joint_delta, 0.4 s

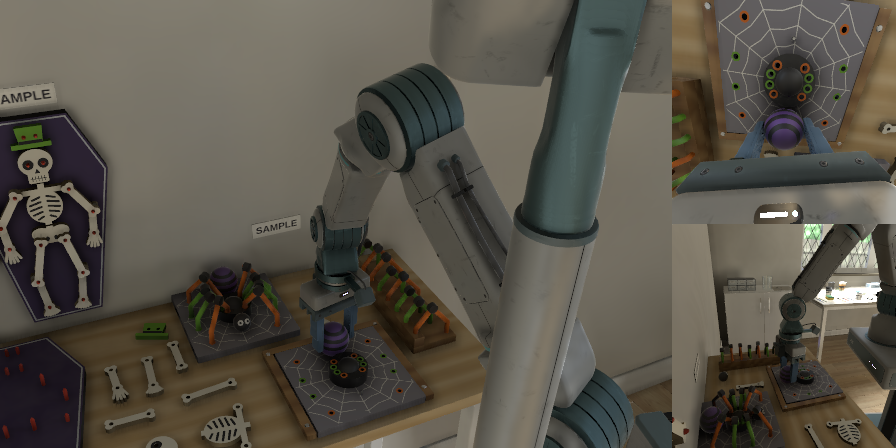R joints -40 35 -21 115 22 33 159, 482 180 48, 1 1 -100, -42 91 0, 54. Torso joints 502. Base. Camera -429 365 846, 83 -17 -52, -19 -98 2

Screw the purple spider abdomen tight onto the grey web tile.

R491502490500511502524496 B500500500
